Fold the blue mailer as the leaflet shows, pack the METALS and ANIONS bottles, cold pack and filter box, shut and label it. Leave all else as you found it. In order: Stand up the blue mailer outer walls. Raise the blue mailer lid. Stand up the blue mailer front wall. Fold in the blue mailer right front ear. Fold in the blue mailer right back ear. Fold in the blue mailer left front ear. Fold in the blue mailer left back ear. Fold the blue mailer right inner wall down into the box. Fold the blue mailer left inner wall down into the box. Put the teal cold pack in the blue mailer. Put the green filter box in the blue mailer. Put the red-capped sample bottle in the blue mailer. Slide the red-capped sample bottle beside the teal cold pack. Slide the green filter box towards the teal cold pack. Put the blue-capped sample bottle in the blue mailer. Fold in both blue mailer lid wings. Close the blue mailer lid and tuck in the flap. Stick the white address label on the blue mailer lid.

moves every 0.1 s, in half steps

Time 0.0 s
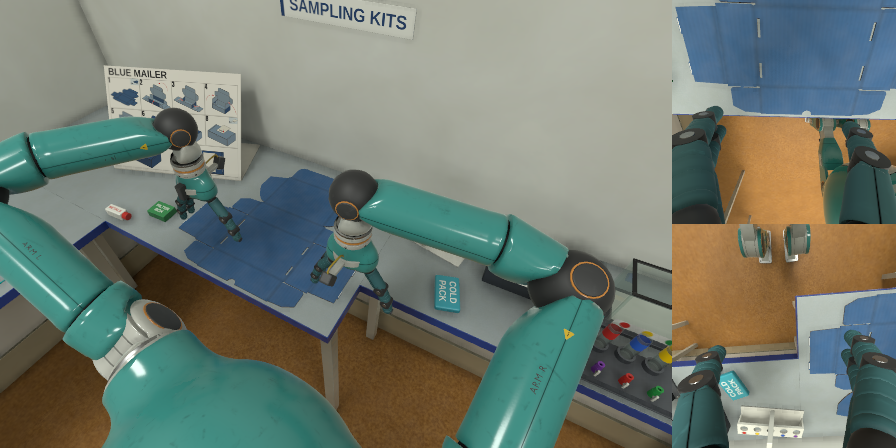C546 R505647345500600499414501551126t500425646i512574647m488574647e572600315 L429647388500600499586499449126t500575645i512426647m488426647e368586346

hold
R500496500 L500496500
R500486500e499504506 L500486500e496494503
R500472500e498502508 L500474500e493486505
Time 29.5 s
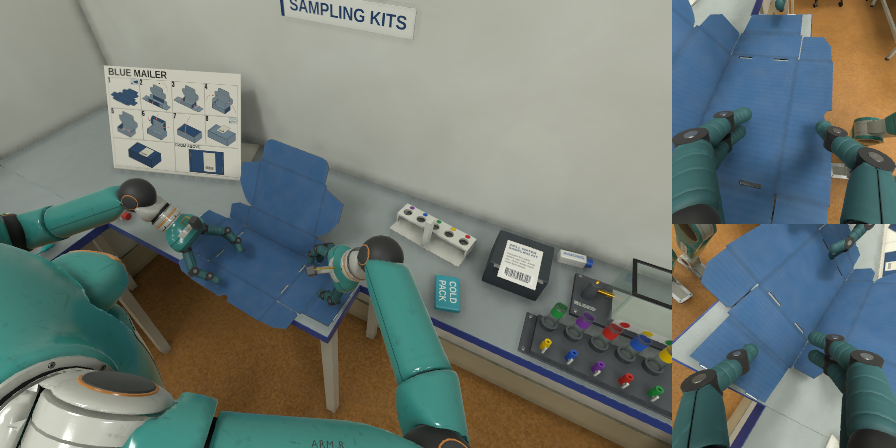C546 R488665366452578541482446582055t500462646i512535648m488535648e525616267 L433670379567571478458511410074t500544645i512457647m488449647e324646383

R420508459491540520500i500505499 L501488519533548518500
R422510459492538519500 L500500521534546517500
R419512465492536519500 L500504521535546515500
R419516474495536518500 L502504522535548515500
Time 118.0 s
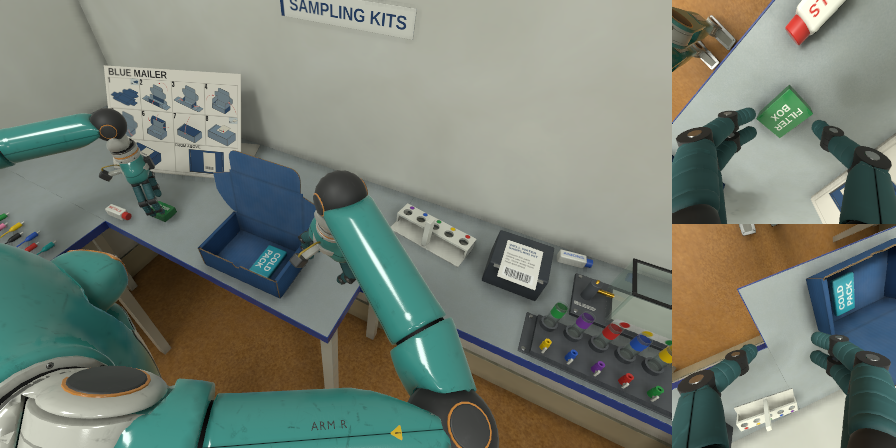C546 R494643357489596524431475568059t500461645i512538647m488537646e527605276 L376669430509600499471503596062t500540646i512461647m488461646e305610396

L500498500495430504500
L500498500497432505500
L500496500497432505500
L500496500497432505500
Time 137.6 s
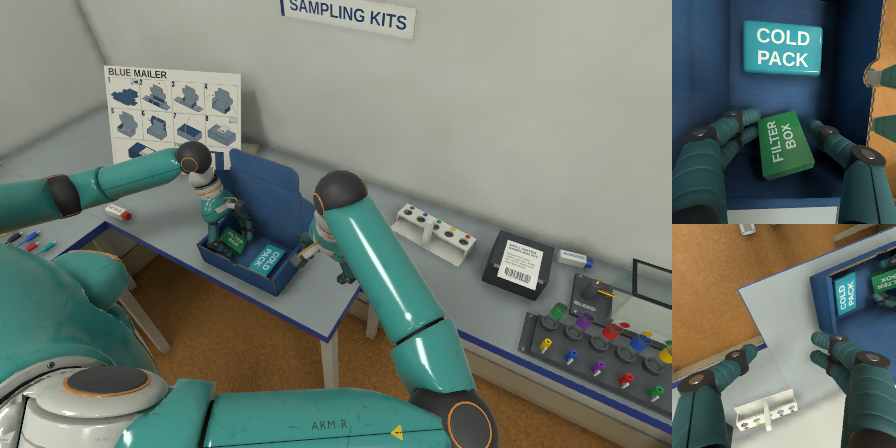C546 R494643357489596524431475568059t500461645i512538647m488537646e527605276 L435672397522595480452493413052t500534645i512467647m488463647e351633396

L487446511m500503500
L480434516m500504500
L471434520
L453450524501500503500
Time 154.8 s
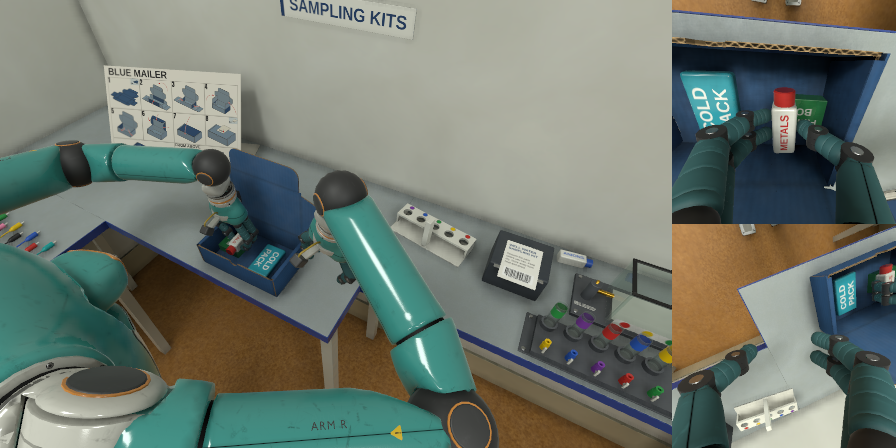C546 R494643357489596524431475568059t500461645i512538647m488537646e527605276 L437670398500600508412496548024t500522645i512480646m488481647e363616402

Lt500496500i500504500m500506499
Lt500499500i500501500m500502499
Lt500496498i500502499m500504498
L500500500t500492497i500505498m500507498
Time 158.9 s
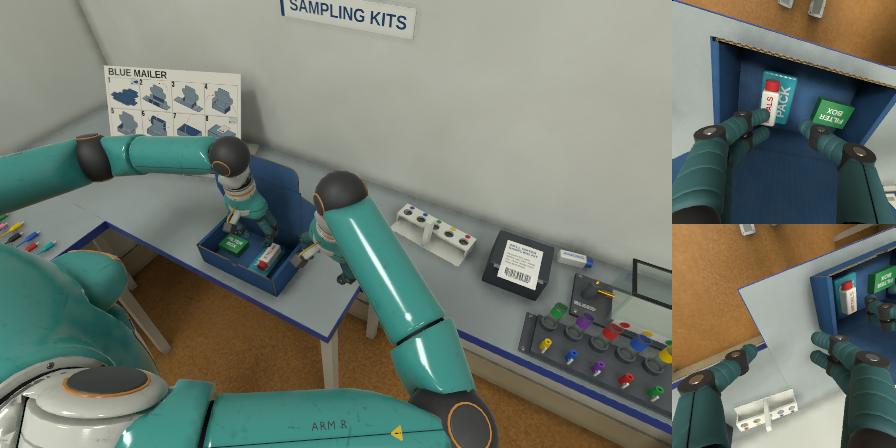C546 R494643357489596524431475568059t500461645i512538647m488537646e527605276 L450656389501600507403500525031t500525646i512477647m488476647e377609400

L455486519494432494500e455498519
L461496517495432497500e459492516
L467498518494430499500e467488514
L471504520493430501500
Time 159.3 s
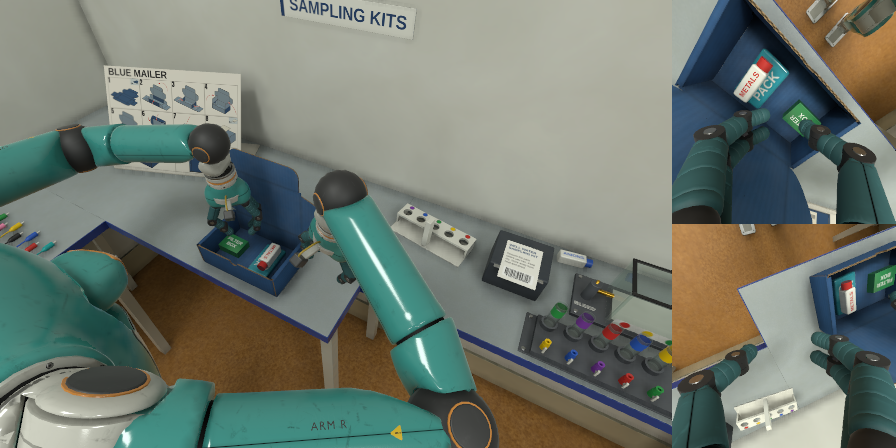C546 R494642357489596524431475568059t500461645i512538647m488537646e527605275 L441654393501600504404502473031t500525646i512477647m488476647e368607404

L473506520493432501500
L472508521495434502500
L474514522494434503500e477502505
L479518518493444505500e480490507
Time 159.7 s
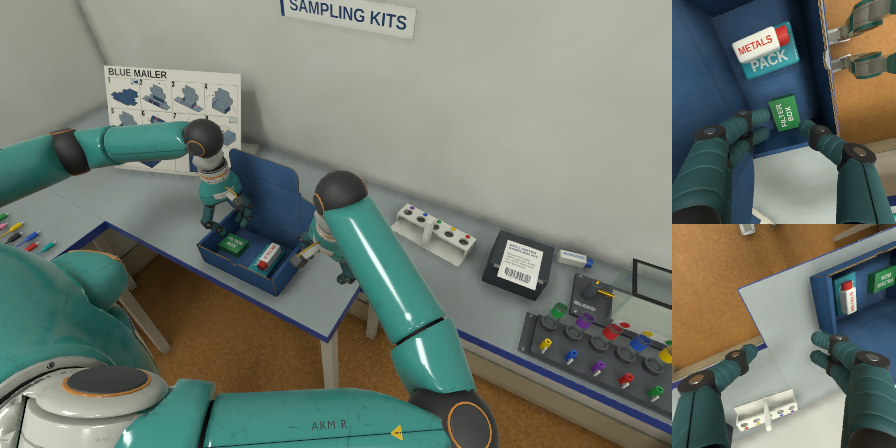C546 R494643357489596524431475568059t500461645i512538647m488537646e527605276 L436656396500600500425500434031t500525646i512477647m488476647e362610405

L486516513494460503500e486494504
L492512510496476503500
L496506503499490502500
hold
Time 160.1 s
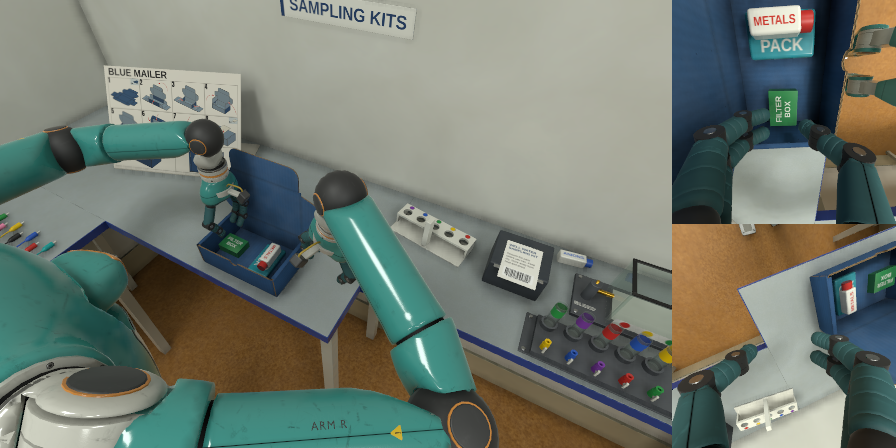C546 R494643357489596524431475568059t500461645i512538647m488537646e527605276 L433659399498600496446495416031t500525646i512477647m488476647e361609405

hold
hold
L500506500500500500500t500508500i500491500m500492500
L500512500500498500500t500510500i500489500m500489500
L500522500500494500500
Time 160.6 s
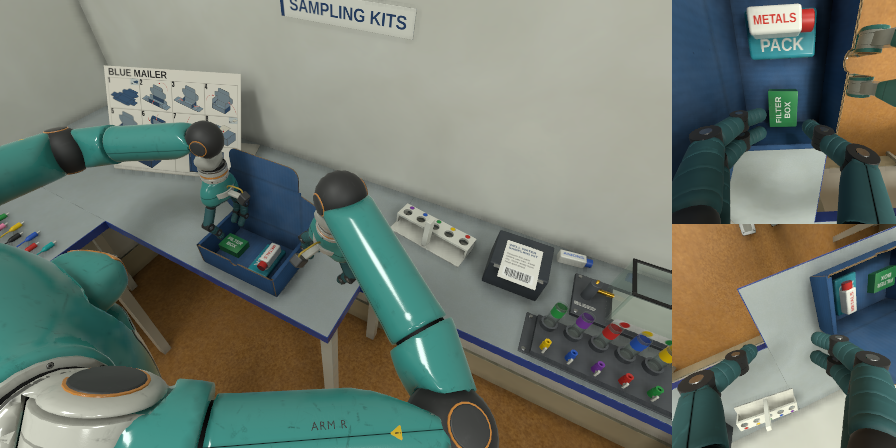C546 R494643357489596524431475568059t500461645i512538647m488537646e527605276 L433660399498600496446495416044t500531646i512470647m488470647e360610405

L500530500500494500500
L499536502500496500500t500502500
L499536502500496500500
L500534500
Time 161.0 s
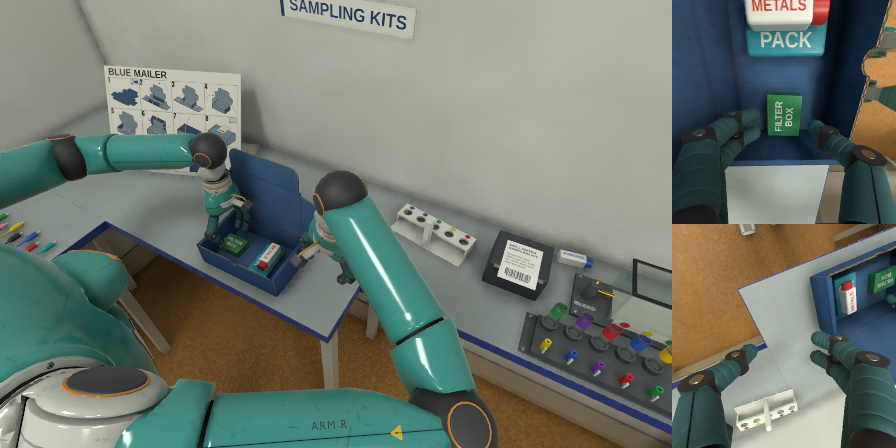C546 R494643357489596524431475568059t500461645i512538647m488537646e527605276 L433668399498600496450495414052t500535646i512466647m488466647e360614404

L500530500
L500526500
L500520500
L500514500m500500499
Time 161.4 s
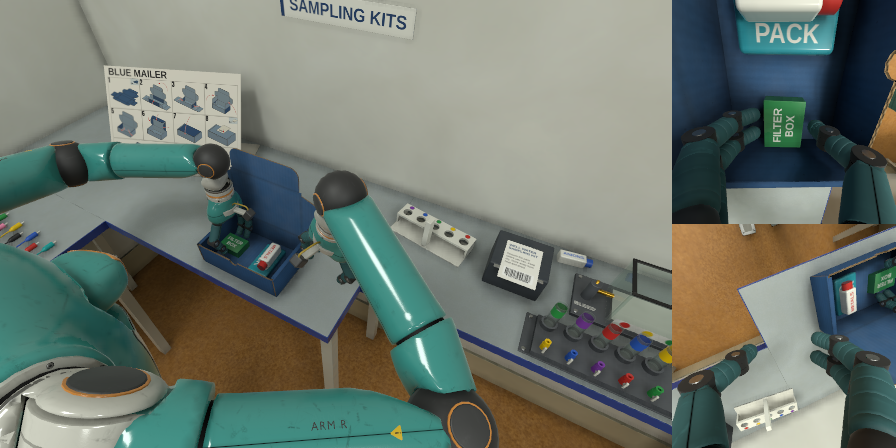C546 R494643357489596524431475568059t500461645i512538647m488537646e527605276 L433673399498600496450495413053t500535646i512466647m488465647e360617403

L500510500
hold
hold
hold
Lt500495500i500505500m500504500
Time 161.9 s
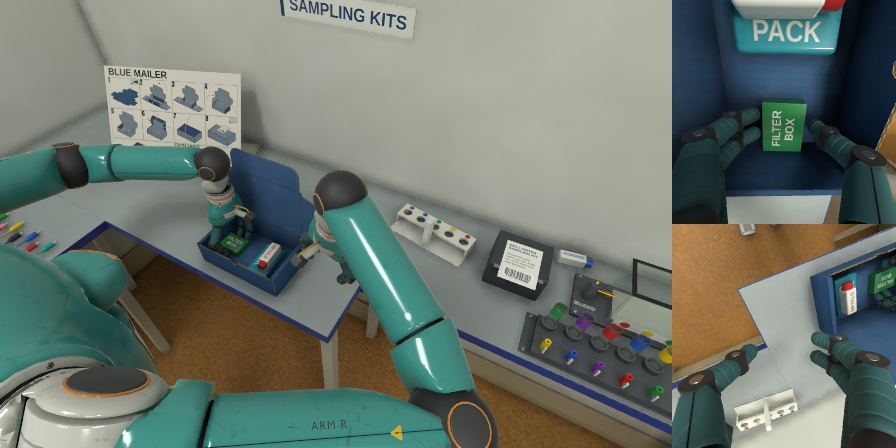C546 R494643357489596524431475568059t500461645i512538647m488537646e527605276 L433675399498600496450495413052t500535646i512466647m488466646e360617402

hold
Lt500495500i500505500m500505501
Lt500495500i500505500m500504501
Lt500495500i500505500m500505500
Lt500498499i500501499m500501499
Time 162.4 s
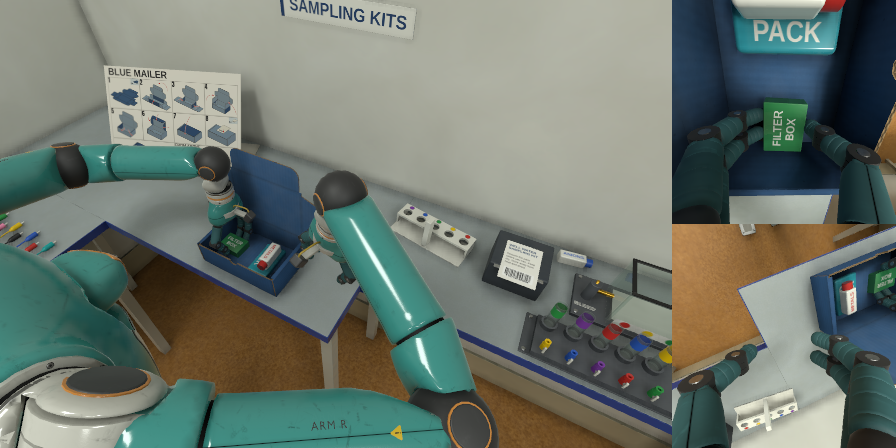C546 R494643357489596524431475568059t500461645i512538647m488537646e527605276 L433675399498600496450495413042t500530646i512471647m488470647e360617402

Lt500494498i500504499m500504499
Lt500491497i500507498m500507498
L503500499t500490497i500508498m500508498
L504498497
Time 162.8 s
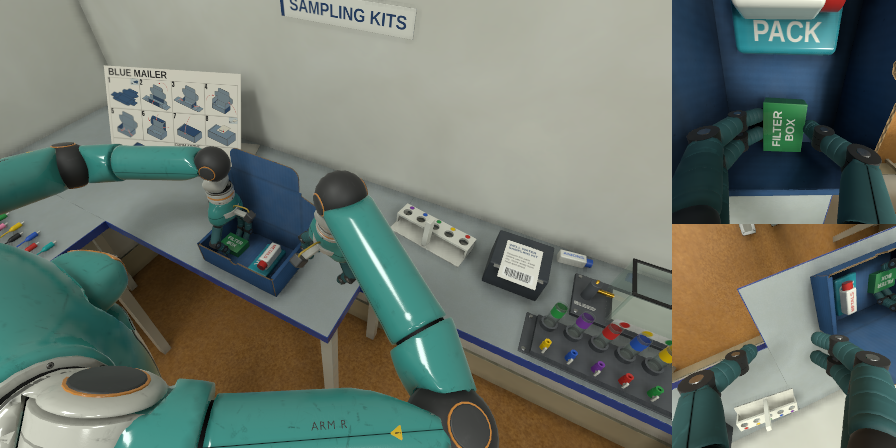C546 R494643357489596524431475568059t500461645i512538647m488537646e527605276 L433675399498600496450495413041t500529645i512471646m488471646e360617402

L507496495
L513496493
L516498491
L516502491
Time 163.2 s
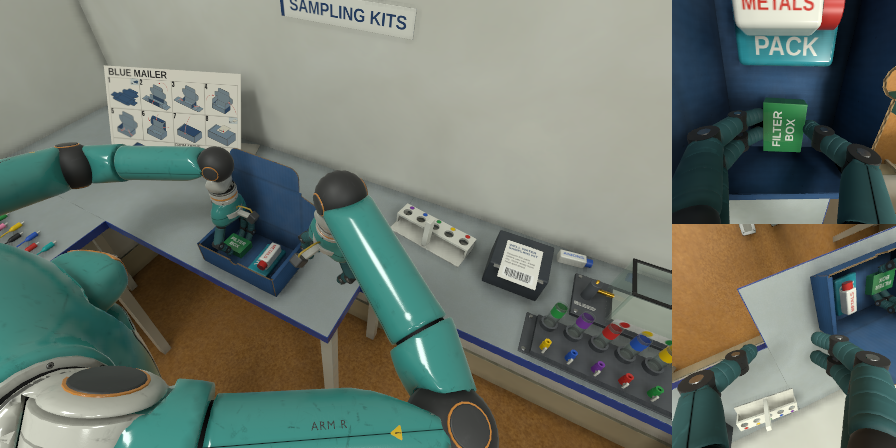C546 R494643357489596524431475568059t500461645i512538647m488537646e527605276 L435674398498600496450495413040t500529645i512472646m488471646e363617402

L515504494
L509504496
L504502497
hold
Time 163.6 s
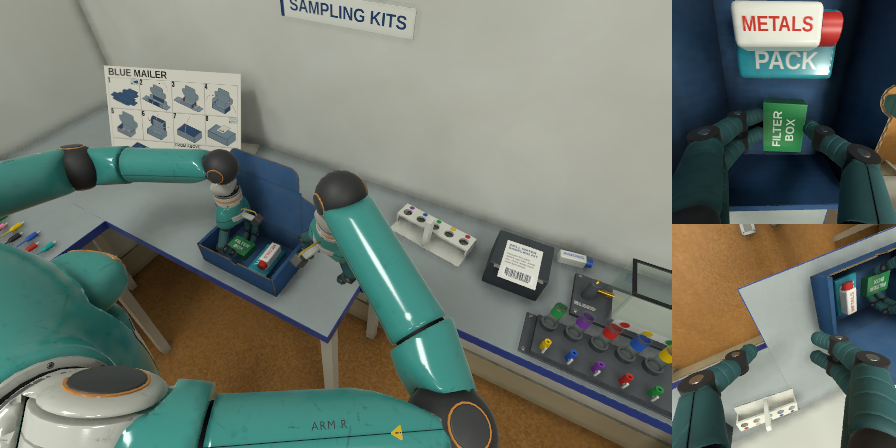C546 R494643357489596524431475568059t500461645i512538647m488537646e527605276 L438675397498600496450495413041t500529645i512471646m488471646e365618401

hold
Lt500495499i500504499m500504499
Lt500499500i500501500m500501500
Lt500501500i500498500m500498500
Lt500503500i500497500m500497500
Li500497500m500497500
Lt500502500
Lt500502500
Li500499500
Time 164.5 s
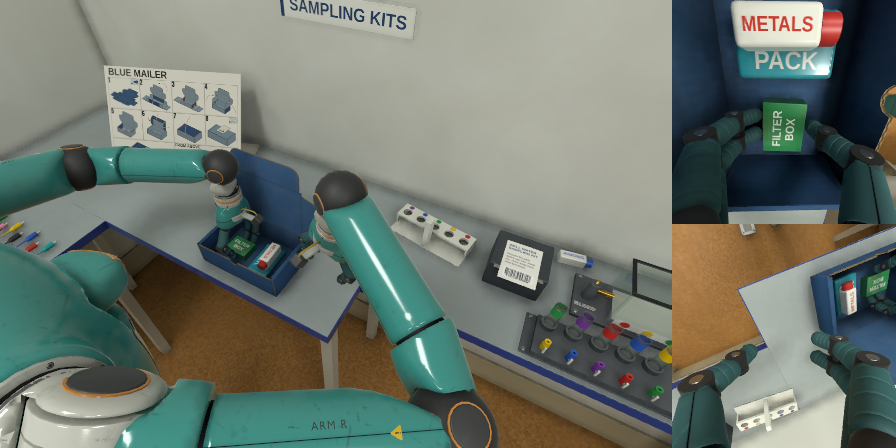C546 R494643357489596524431475568059t500461645i512538647m488537646e527605276 L438675397498600496450495413048t500533645i512468646m488468646e365618401

hold
hold
L500496500t500501500
L500492500
L500484500
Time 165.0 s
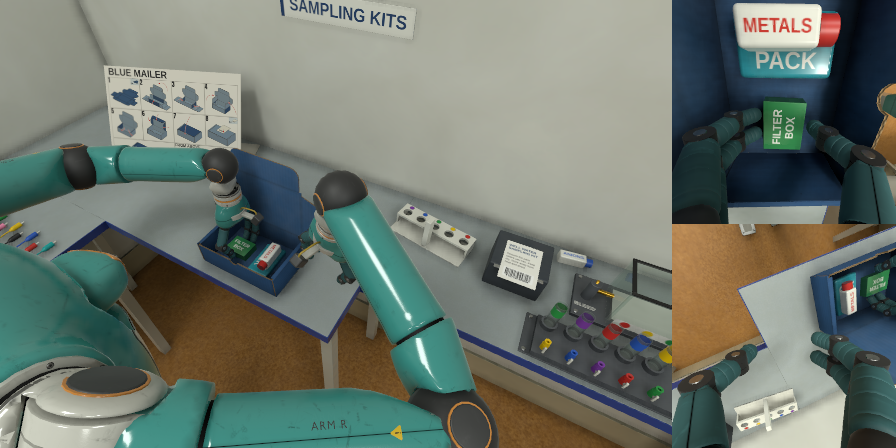C546 R494643357489596524431475568059t500461645i512538647m488537646e527605276 L438673397498600496450495413049t500534645i512467646m488468646e365617401

L500472500
L500454500
L497436501500502500500
L482432504501510498500
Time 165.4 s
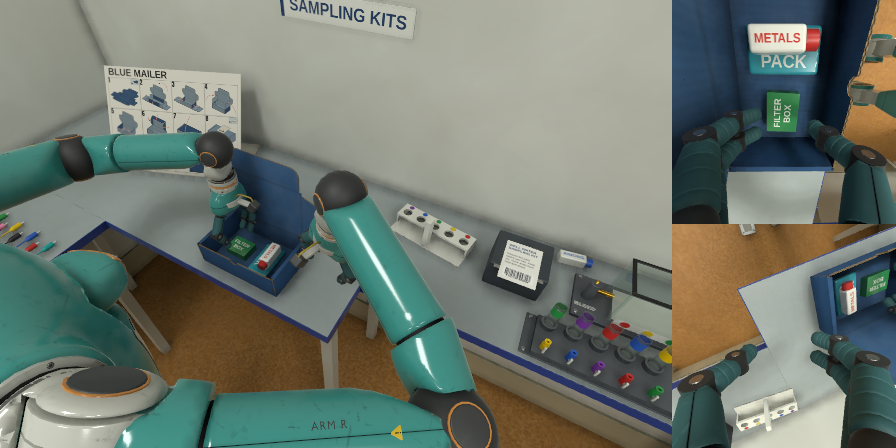C546 R494643357489596524431475568059t500461645i512538647m488537646e527605276 L437662397498600496448496414049t500534645i512467646m488467646e365613403

L460436506502520492500
L438446509502530488500
L423452512503540486500e401472519
L414460512505544487500
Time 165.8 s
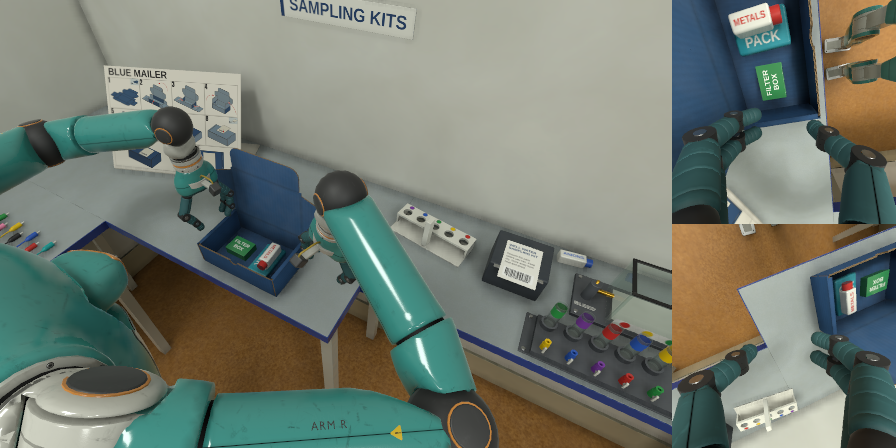C546 R494643357489596524431475568059t500461645i512538647m488537646e527605276 L425652398506600498432502427049t500534645i512467646m488467646e349607407

L407466508506544489500
L406476505506544494500
L405484503505546498500
L402488501507546499500
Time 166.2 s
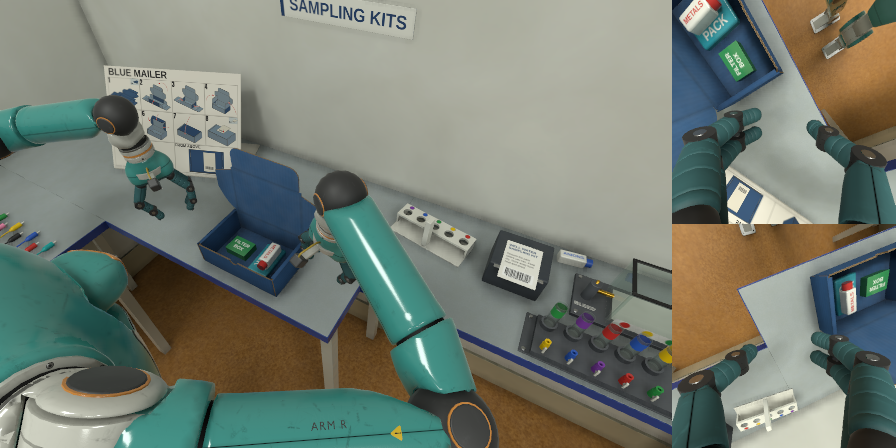C546 R494643357489596524431475568059t500461645i512538647m488537646e527605275 L402645400511599500409510459049t500534645i512467646m488467646e325602406

L399488502507546499500
L402488501506546501500
L404488500506544501500
L417490502506538501500
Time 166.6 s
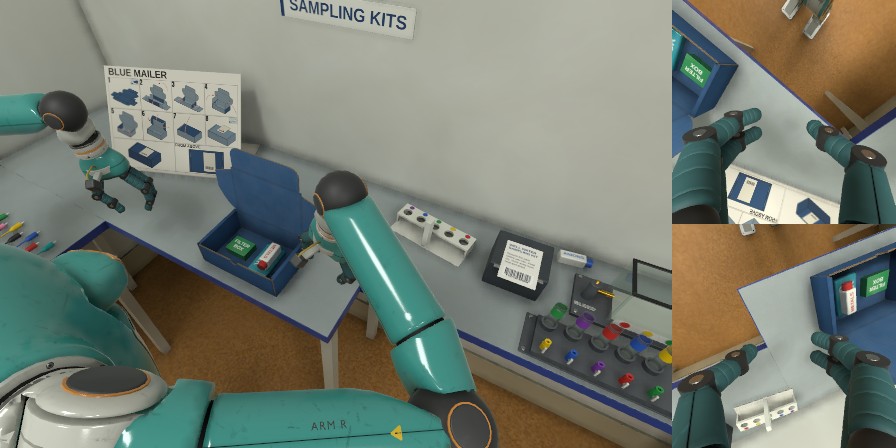C546 R494643357489596524431475568059t500461645i512538647m488537646e527605275 L383643400512599500401512488049t500534645i512467646m488467646e301592397

L440492501504528500500
L468496501503516499500
L488498500
hold
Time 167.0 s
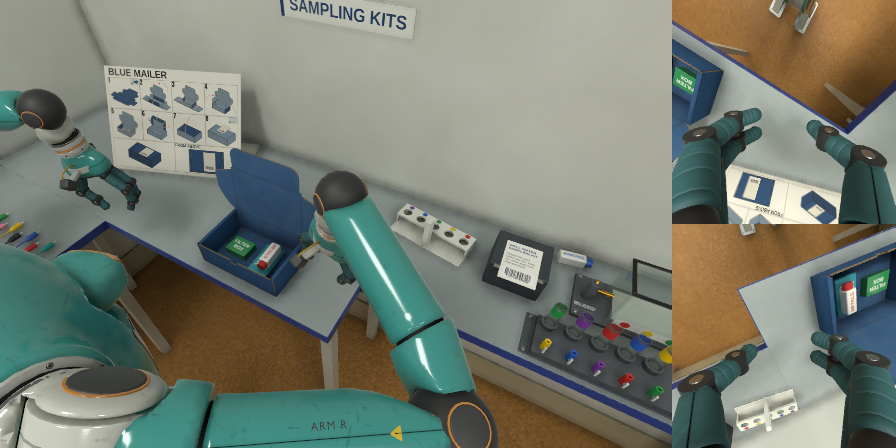C546 R494643357489596524431475568059t500461645i512538647m488537646e527605275 L374642400513599501401513502049t500534645i512467646m488467646e292586391

hold
hold
B500499500
B501497501
B503493503
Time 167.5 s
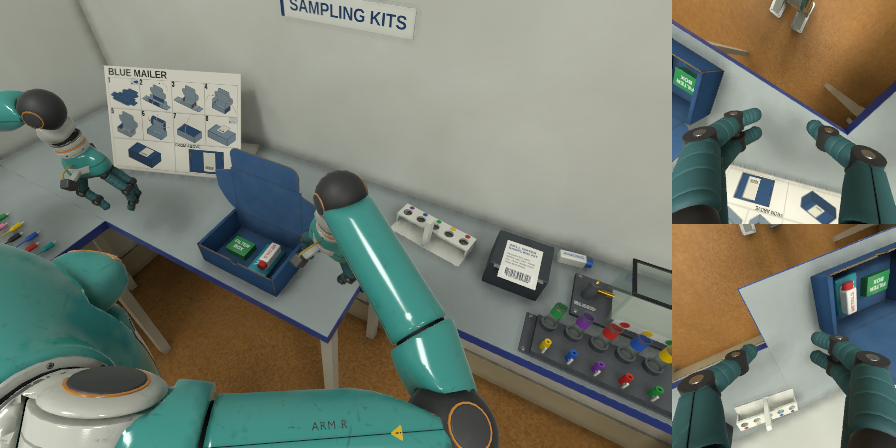C546 R494643357489596524431475568059t500461645i512538647m488537646e528605276 L374642399513599501401513502049t500534645i512467646m488467646e293586390

B505488505
B506484506
B507481507
L500500500 B508478508
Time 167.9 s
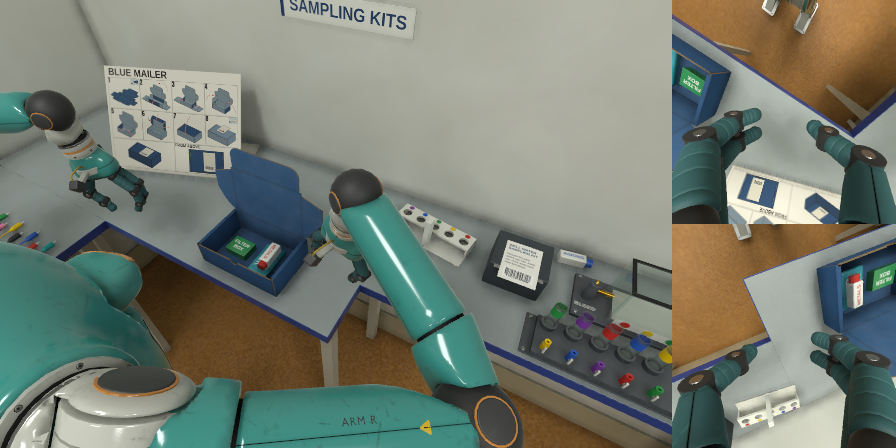C546 R499643357489596524430475567059t500461645i512538647m488537646e535605277 L379642398513599501401513500049t500534645i512467646m488467646e298586388

B510475509
B511472510
B512470511
B512468512
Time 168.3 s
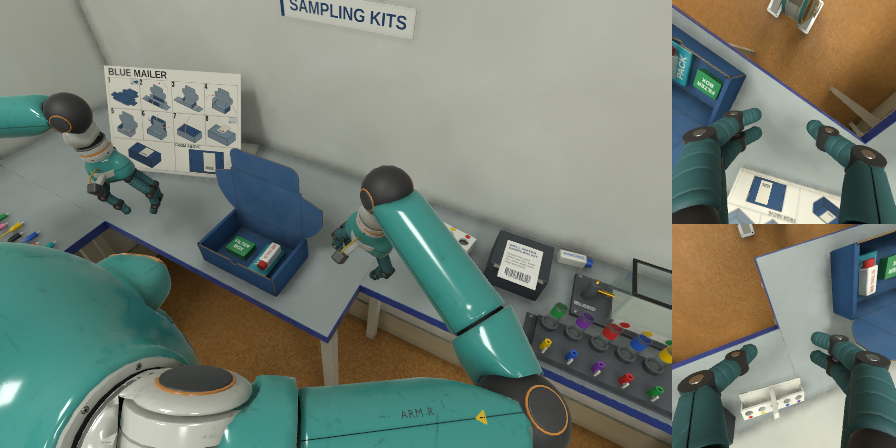C546 R511643359488596524428475565059t500461645i512538647m488537646e548605280 L389642396513599502401513497049t500534645i512467646m488467646e308586383

B513466513
B514464514
B515463514
B515463514
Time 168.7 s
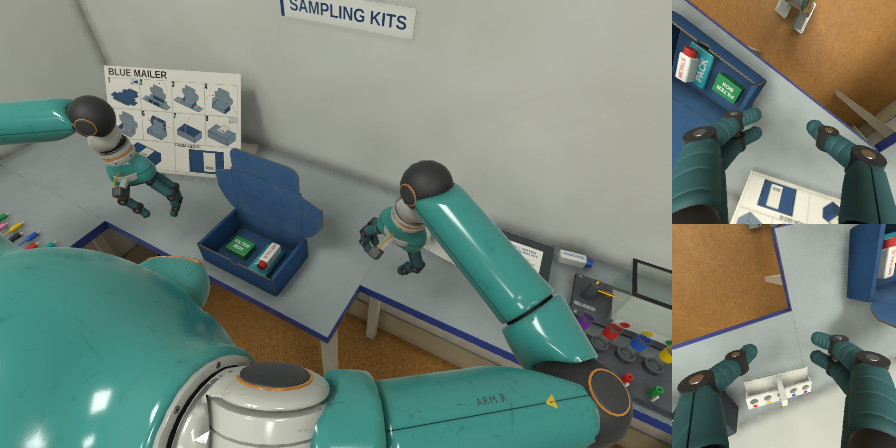C546 R524643362487596523425475562059t500461645i512538647m488537646e565605284 L401642393512599502401513493049t500534645i512467646m488467646e321586377

B514463514
B514463514
B514463513
B514464513
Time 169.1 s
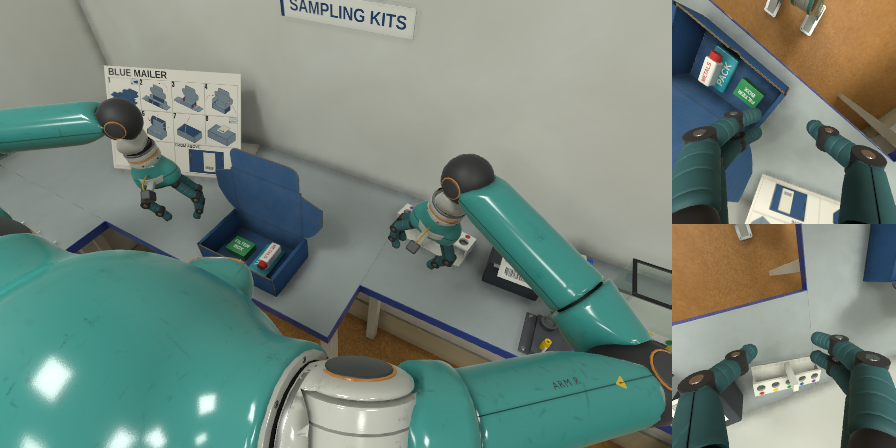C546 R537643364486596523423475559059t500461645i512538647m488537646e583605289 L413642392512599503401513489049t500534645i512467646m488467646e335586372

B513465513
B513468512
B512470511
B511472510
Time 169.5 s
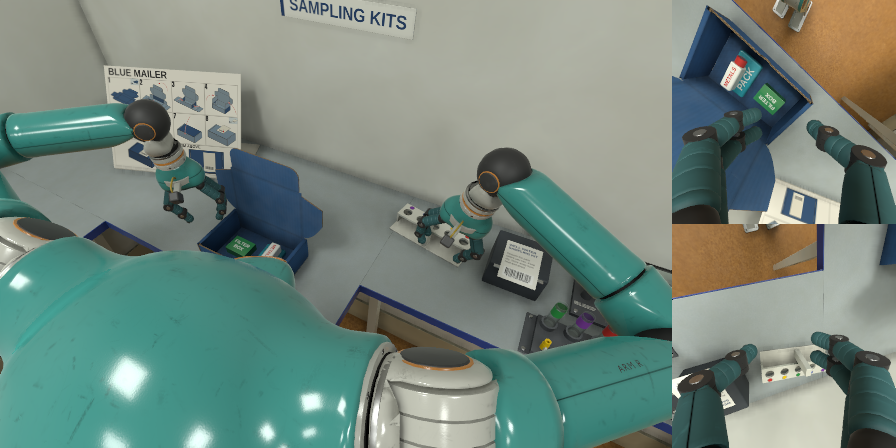C546 R552643368485596522421475555059t500461645i512538647m488537646e599605294 L426642390512599503402512485049t500534645i512467646m488467646e348586367

B509475510
B508478508
B507481507
B506485506
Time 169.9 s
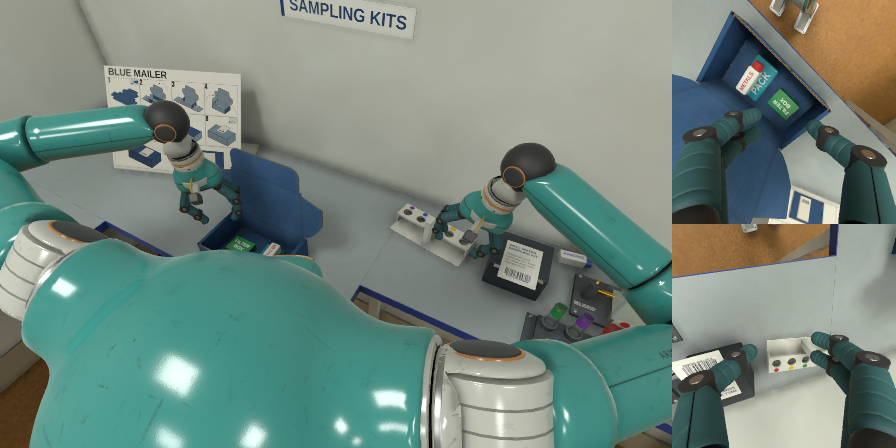C546 R560643371484596522419475553059t500461645i512538647m488537646e609605298 L435642389512599504402512482049t500534645i512467646m488467646e356586365

B505489504
B503493503
B501496501
hold
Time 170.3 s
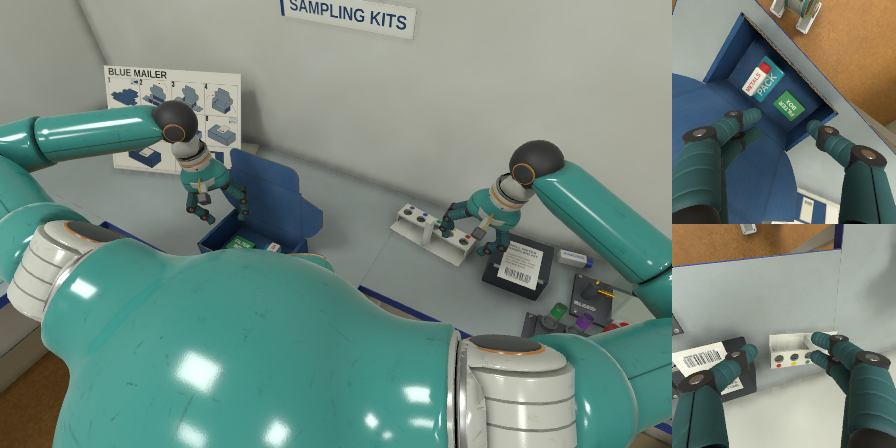C546 R563643372484596521419475553059t500461645i512538647m488537646e613605299 L437642389512599504403512481049t500534645i512467646m488467646e359586364

hold
hold
hold
hold
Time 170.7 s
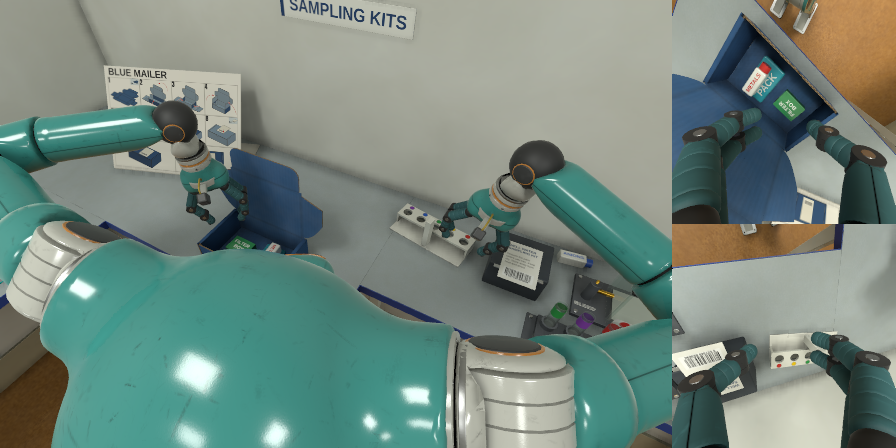C546 R563643372484596521419475553059t500461645i512538647m488537646e613605299 L437642389512599504403513481049t500534645i512467646m488467646e359586364

R503500499t500499500i500501500m500501500
R517498502499498497500t500491500i500509500m500509500
R537498507498496495500t500484500i500516500m500516500
R566496513499494493500t500486500
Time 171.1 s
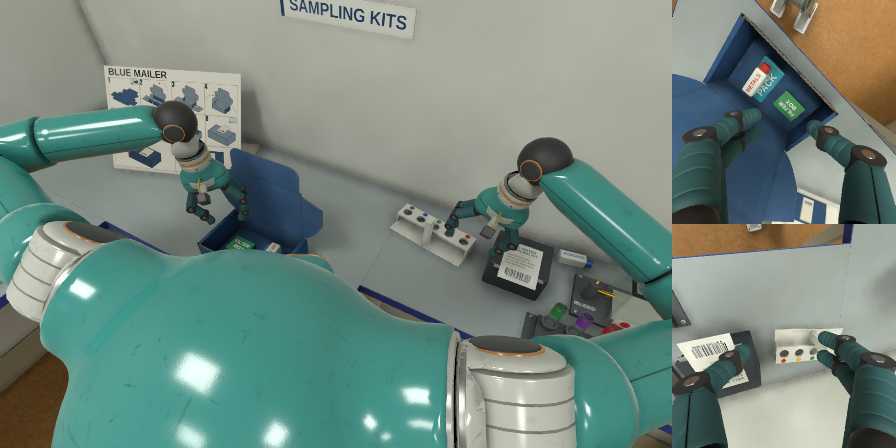C546 R569642373486597520417477551081t500450646i512548647m488548647e613604298 L437642389512599504403513481049t500534645i512467646m488467646e359586364

R587496516499494490500m500509500
R598496517497492489500
R600496518497492489500
R598496517498492487500
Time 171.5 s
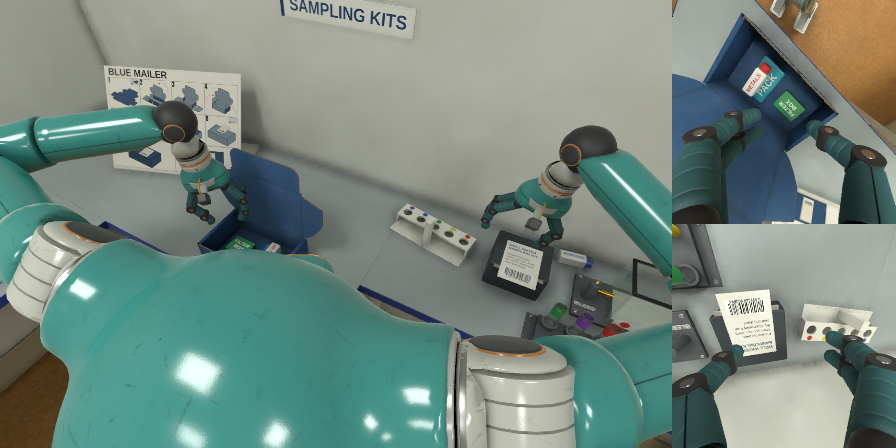C546 R588641376491598518413484547091t500445646i512553647m488554647e615600296 L437642389512599504403513481049t500534645i512467646m488467646e360586364

R599496515498492487500
R595500513497492489500
R589506512499494490500
R585514512499494490500
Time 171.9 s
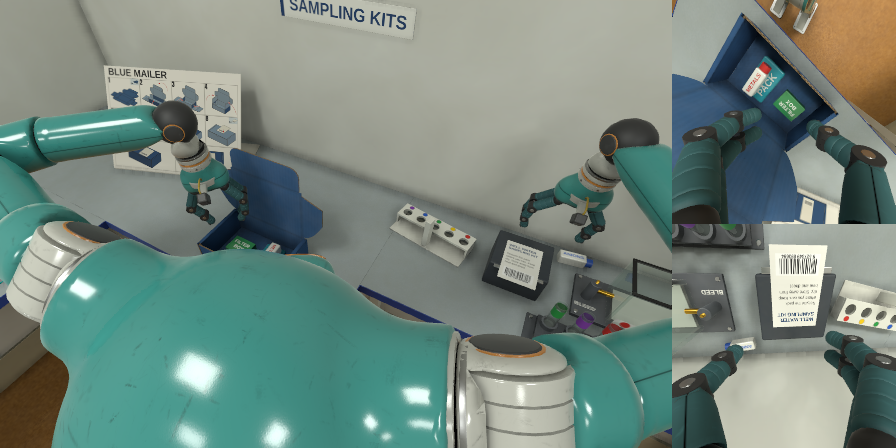C546 R612642379499599516409492541091t500445646i512553647m488554647e615598296 L437642389512599504403513481049t500534645i512467646m488467646e359586364

R584520509499494490500
R580520507499496493500
R580520507499496493500
R575522509499496493500
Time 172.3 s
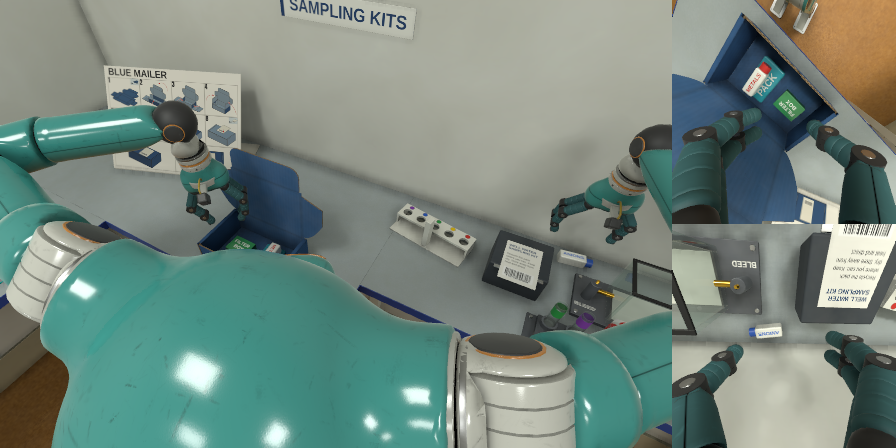C546 R630647381503599515407497538091t500445646i512553647m488554647e614598299 L437642389512599504403513481049t500534645i512467646m488467646e359586364

R566528509499496493500
R546534507
R528538506
R513534505
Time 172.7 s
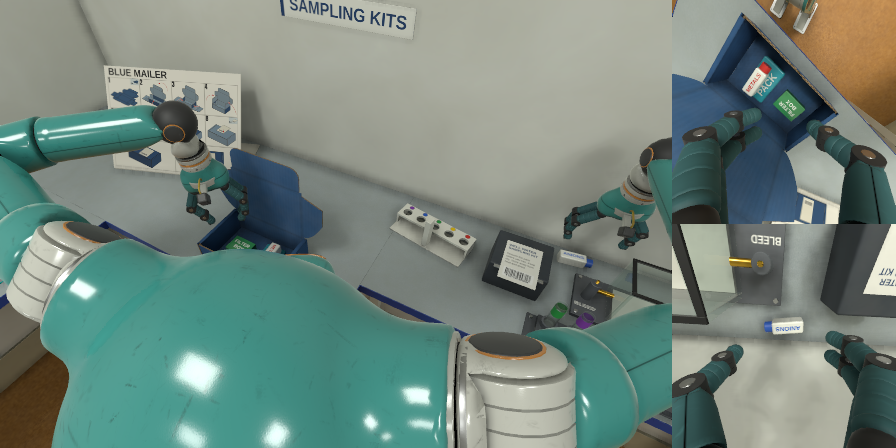C546 R639654383505599515407499537091t500445646i512553647m488554647e613601303 L437642389512599504403512481049t500534645i512467646m488467646e359586364

R507524504
hold
R500502500
hold
R500500500
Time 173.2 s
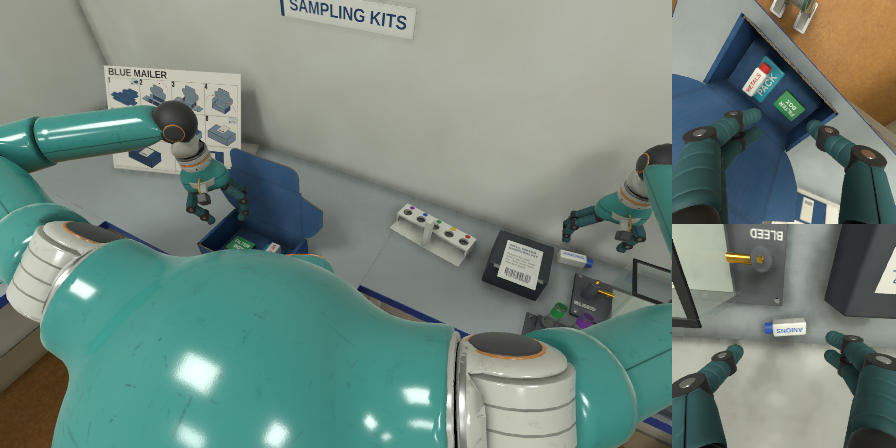C546 R639656383505599515407500537091t500445646i512553647m488554647e612602304 L437642389512599504403513481049t500534645i512467646m488467646e359586364

R502502501
R501508503
R501516507500498500500
R500528512
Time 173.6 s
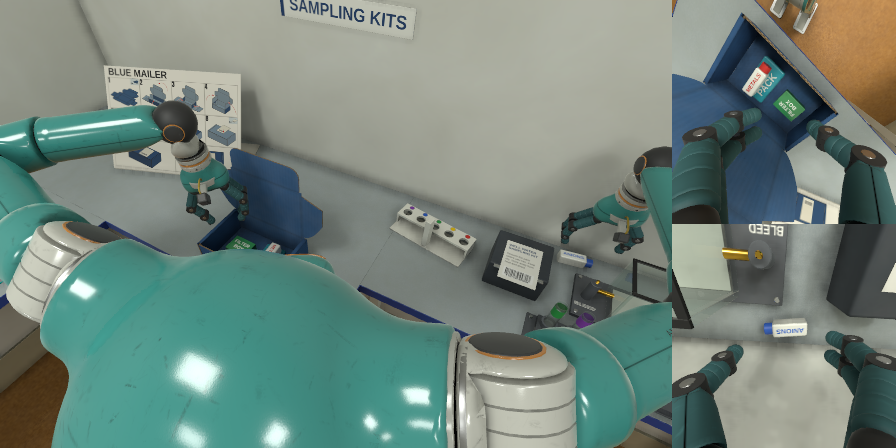C546 R640659384505599515407500536091t500445646i512553647m488554647e612603305 L437642389512599504403513481049t500534645i512467646m488467646e359586364

R501538514
R503542511
R502540508
R501536503
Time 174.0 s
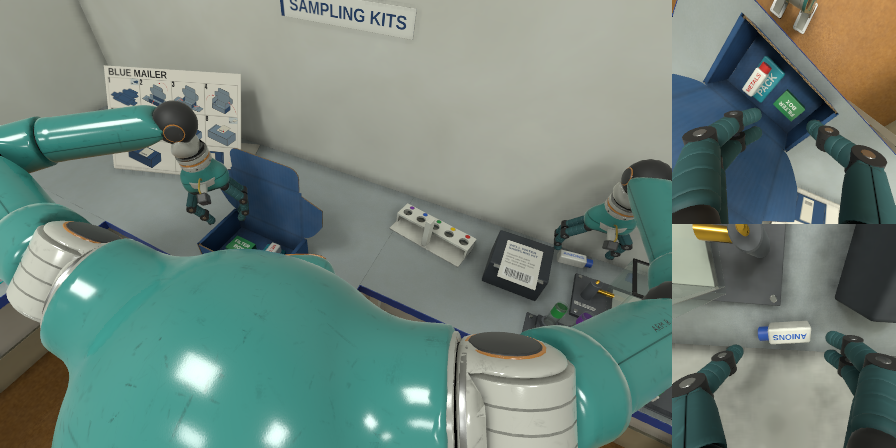C546 R640667386505599515407499536091t500445646i512553647m488554647e609607308 L437642389512599504403512481049t500534645i512467646m488467646e360586364

R500532500
R500524500
R500516500
R500508500
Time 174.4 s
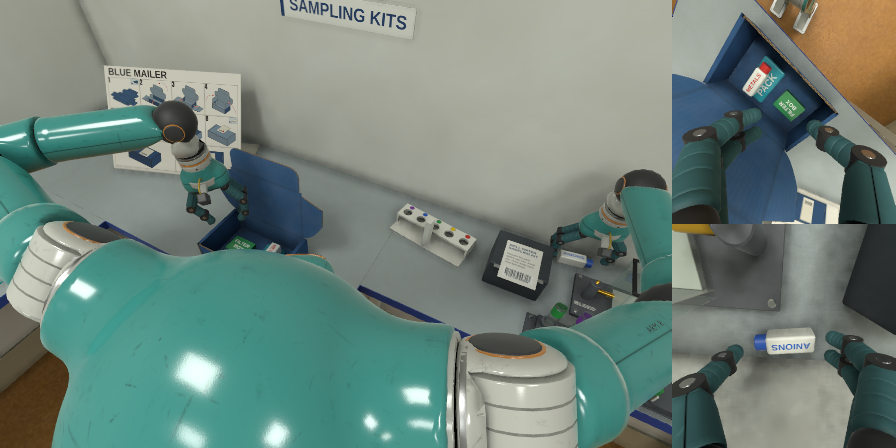C546 R640672386505599515407500536091t500445646i512553647m488554647e608609309 L437642389512599504403513481049t500534645i512467646m488467646e359586364

hold
hold
R500504500
R499508502
R499514502
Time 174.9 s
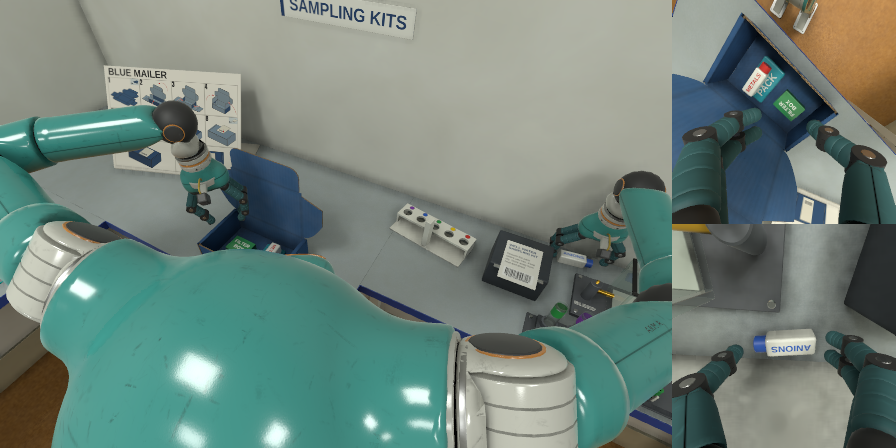C546 R640673386505599515407500536091t500445646i512553647m488554647e608610309 L437642389512599504403512481049t500534645i512467646m488467646e359586364

R500516500
R500514500
R502510501
hold
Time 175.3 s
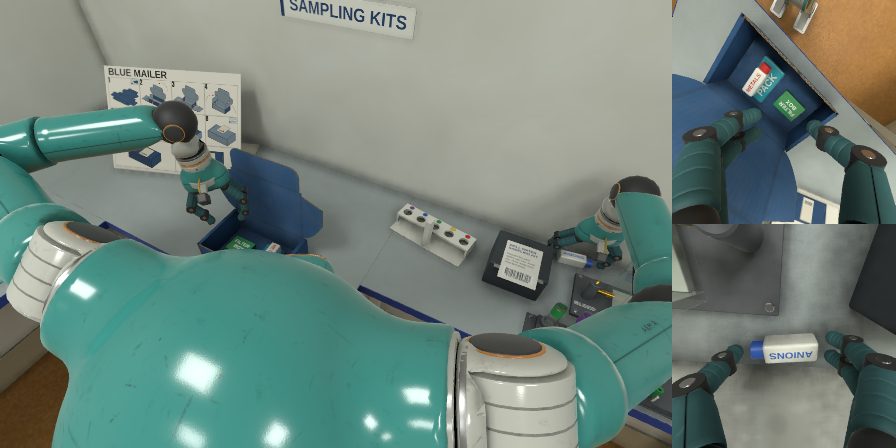C546 R640676387505599515407500536091t500445646i512553647m488554647e607611310 L437642389512599504403513481049t500534645i512467646m488467646e359586364

hold
hold
hold
Rt500507500i500496500m500496500
Ri500495500
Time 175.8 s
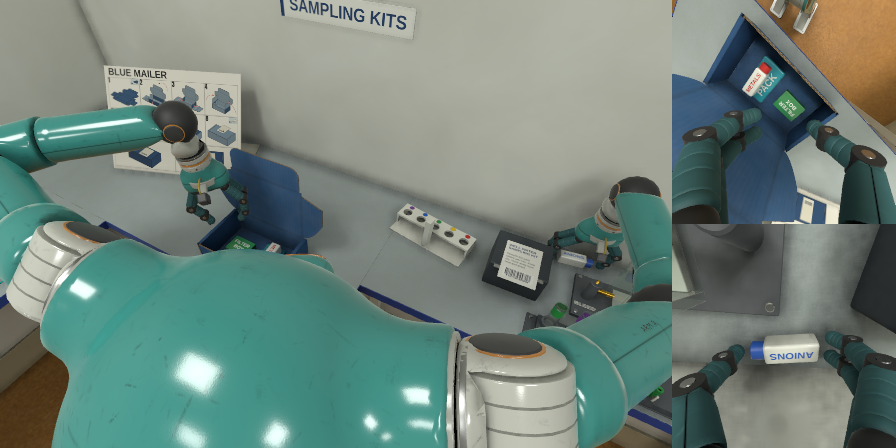C546 R640677387505599515407500536089t500447646i512553647m488553647e607611310 L437642389512599504403513481049t500534645i512467646m488467646e359586364

Ri500495500m500496500
Rt500501500i500495500m500495500
Ri500495500
Rt500501500i500495500m500495500
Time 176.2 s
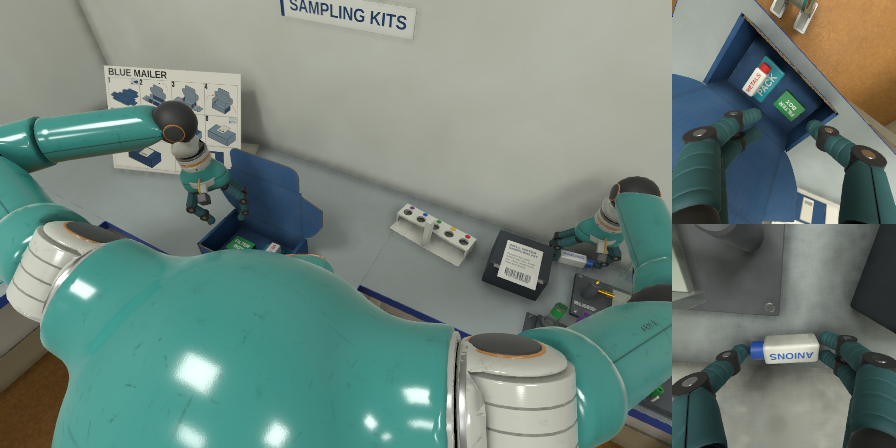C546 R640676387505599515407500536078t500451646i512546647m488547647e607611310 L437642389512599504403513481049t500534645i512467646m488467646e359586364

Rt500502500i500495500m500495500
Rt500503500i500495500m500495500
Rt500503500i500495500m500495500
Rt500503500i500495500m500495500
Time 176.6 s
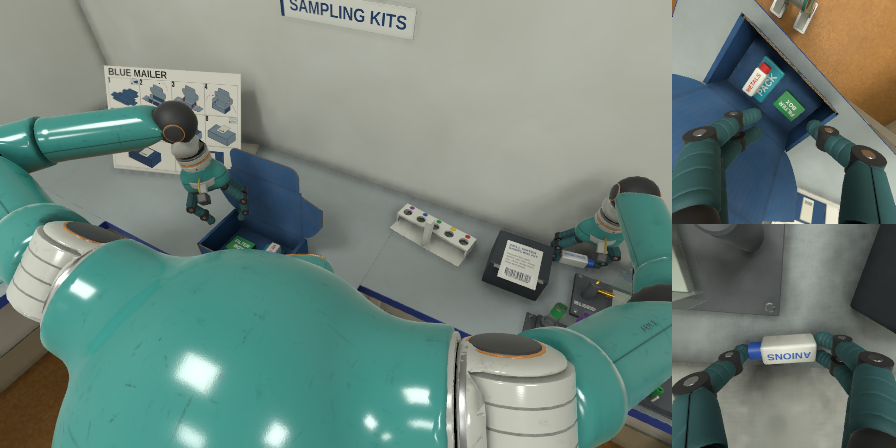C546 R640676387505599515407500536070t500454646i512541647m488542647e607611310 L437642389512599504403513481049t500534645i512467646m488467646e360586364

Rt500499500i500499500m500495500
Rt500501500m500499500
Rt500506500i500497500m500498500
Rt500511499i500493499m500495499
Rt500513499i500491499m500492499
R500498500t500511499m500491499
R500494500t500512499i500489499m500490499
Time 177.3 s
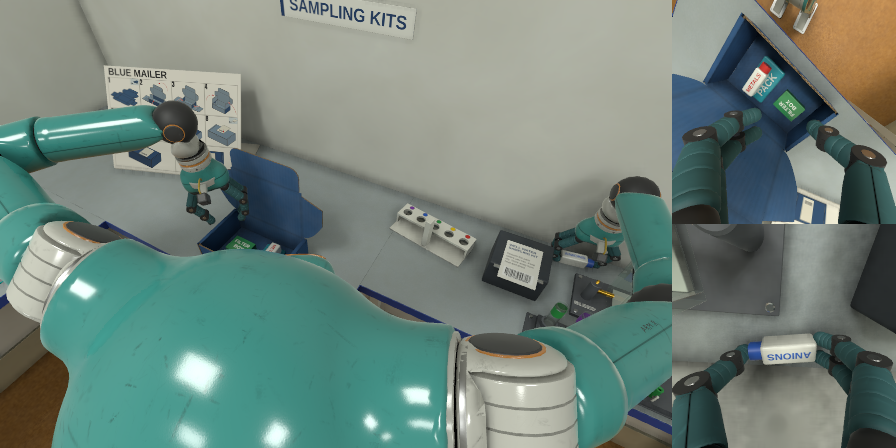C546 R640676387505599515407500536067t500455645i512540646m488540647e607611310 L437642389512599504403513481049t500534645i512467646m488467646e360586364

R498488499
R498482499
R499476497
R499472497
